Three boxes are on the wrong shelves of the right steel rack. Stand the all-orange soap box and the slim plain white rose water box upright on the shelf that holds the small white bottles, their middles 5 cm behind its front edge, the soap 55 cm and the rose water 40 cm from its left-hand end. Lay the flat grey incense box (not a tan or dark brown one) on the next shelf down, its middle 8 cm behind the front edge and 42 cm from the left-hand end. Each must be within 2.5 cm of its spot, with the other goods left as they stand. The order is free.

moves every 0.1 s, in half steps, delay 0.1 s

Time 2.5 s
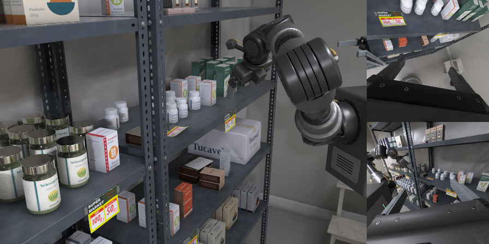C519 R648546578402507482482484597110e755587607 L549569525493574567583467545110e558534414

hold
L495500502501502498500
L486502506500504496497e467512509
L467506513500508491500e430528522
L448512521500512487495e399546535
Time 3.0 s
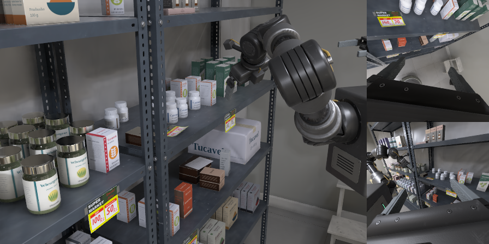C519 R649546578402507482482484597110e755587607 L547569526496574567583465543108e556535415

L430518530497514483500e395544547
L419524539495512482500e416524555
L416530546493504488500e441496558
L421534548491494496500
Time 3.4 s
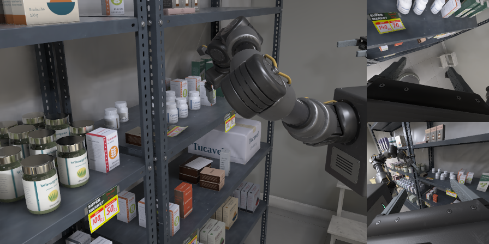C519 R647546578402507482482484597110e755587607 L530574534512575565581455537105e534542427

L426538551487484505500
L429542555483476512500
L426544551482470518500
L424542543481468520500
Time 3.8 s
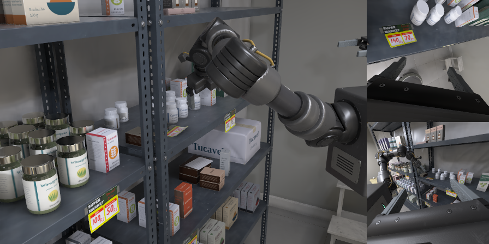C519 R648546578402507483482484597110e755587607 L515583545499582557577465553105e528533442

L422538524482468518500
L418532505482466518500
L415526483482468518500
L410520465481468520500
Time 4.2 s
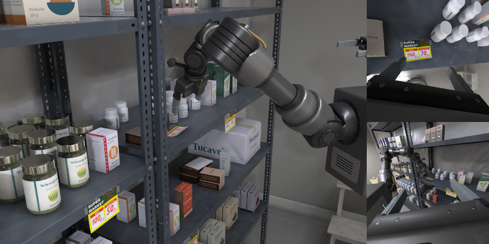C519 R648546578402507483482484597110e755587607 L498590547477587543566481573105e528525455

L408516456481468520500
L406516450481468520500
L409516449480468519500
L409516449480468519500
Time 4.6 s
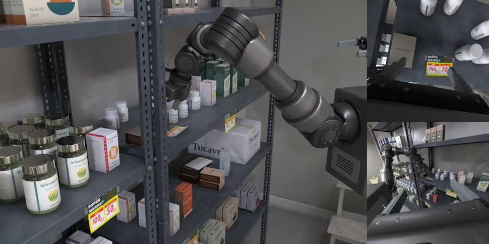C519 R648546578402507483482484597110e755587607 L482594538461588527552497585105e528522461

L415514455482470518500
L430510462486474515500
L448506470489480513500
L466502479491488509500
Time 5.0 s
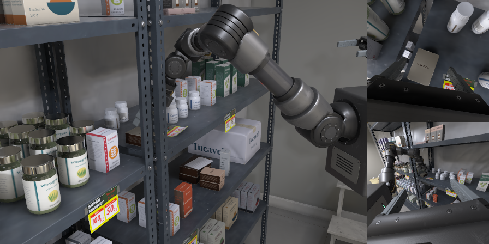C519 R648546578402507483482484597110e755587607 L466597530449585508534512593105e527521470

L481500489496494505500
hold
L499500497
hold
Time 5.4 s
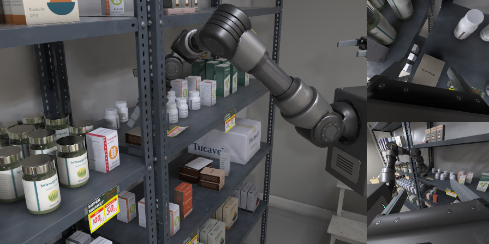C519 R648546578402507482482484597110e755587607 L463597528446584504530515594105e527520473

hold
L499506502
L498516504
L497532505499502502500
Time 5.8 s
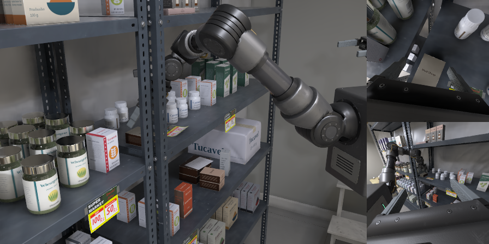C519 R648546578402507482481484597110e755587607 L463598528446584504530515594105e526521473

L497542507
L497544507500502500500
L497538505500502500500
L499526502
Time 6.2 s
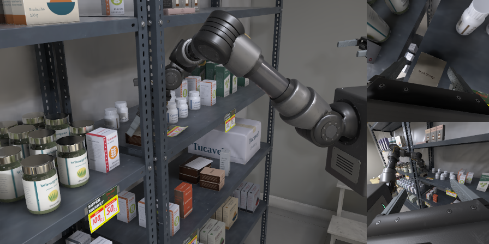C519 R648546578402507482482484597110e755587607 L462607529446584504531516594105e522525475

L502514501
L502504501
hold
hold
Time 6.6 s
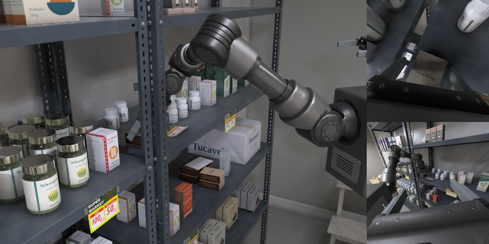C519 R648546578402507482482484597110e755587607 L462609529445584504532516594105e521526475

hold
L500500500500500500460
L500500500500500500460
L500500500500500500460
L500500500500500500460
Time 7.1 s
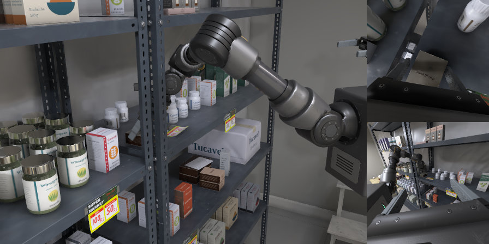C519 R648546578402507482481484597110e755587607 L462609529445584504532516594077e521526475

L500500500500500500490
L500500500500500500460
L500500500500500500490
L500492500500500500490
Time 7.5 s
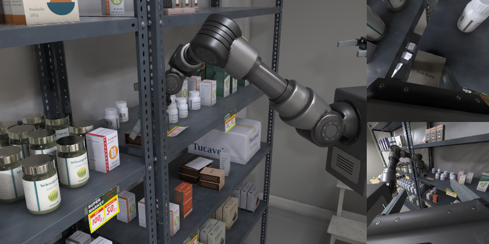C519 R648546578402507482481484597110e755587607 L462609530445584504532516594072e521526475

L500484500500500500490
L500476500e513484502
L500476500
hold
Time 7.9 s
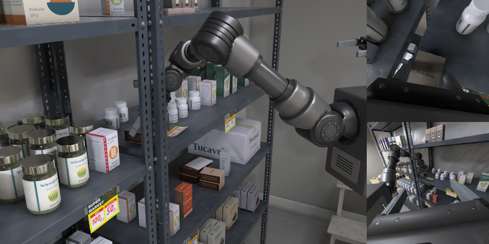C519 R648546578402507482481484597110e755587607 L462605530445584504532516594071e523524475

L500494500
hold
hold
hold
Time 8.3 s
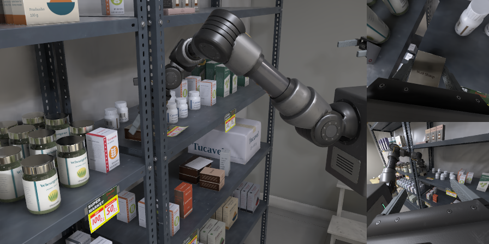C519 R648546578402507482481484597110e755587607 L461605530445584504532516594071e524523475

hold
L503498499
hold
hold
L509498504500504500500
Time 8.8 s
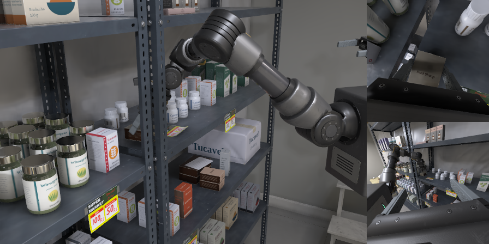C519 R648546578402507482482484597110e755587607 L462604529445584504532516594071e524523475

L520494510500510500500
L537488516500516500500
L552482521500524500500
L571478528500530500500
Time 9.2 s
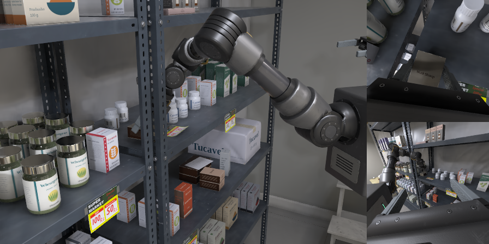C519 R648546578402507482481484597110e755587607 L467603532446584509539516591071e526522472

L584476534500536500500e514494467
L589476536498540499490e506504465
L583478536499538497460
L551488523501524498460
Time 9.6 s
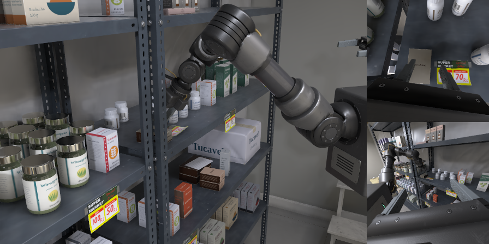C519 R648546578402507482481484597110e755587607 L483598539449583522561517577052e528521465

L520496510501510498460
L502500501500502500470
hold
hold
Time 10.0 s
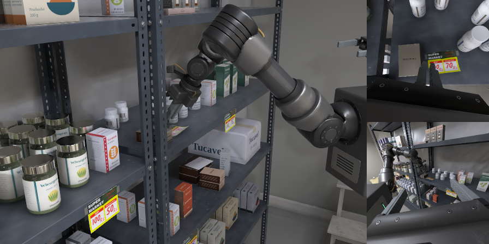C519 R648546578402507482481484597110e755587607 L488597541451583526567516573000e529521464

hold
L497500496500498500540
L494500495501494498540
L487500489502488496540
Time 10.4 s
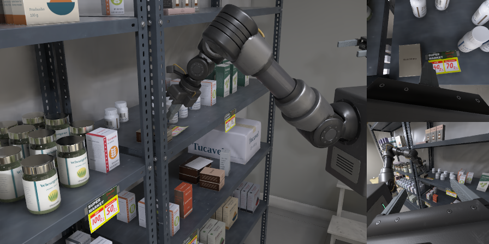C519 R648546578402507482481484597110e755587607 L487597540451583525565516574008e528521464

L480500486503482495540
L472500480503474493540
L467500475503470490540
L466500475503468490540
